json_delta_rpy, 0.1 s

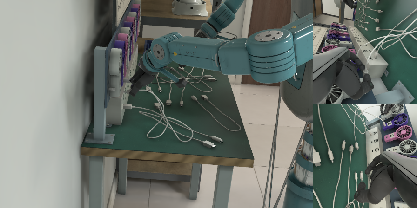R 445 -264 100, 29 -27 -92, 67 74 0, 15, tips 17 26 106, 18 68 107, 6 44 74. L 616 124 134, 58 0 -82, 0 100 0, 1, tips 19 -35 106, 19 -57 108, 7 -45 61. Base. Camera 526 1307 605, 1 -92 -39, -100 -4 6

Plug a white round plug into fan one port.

{"left": {"grip": 0.00}}
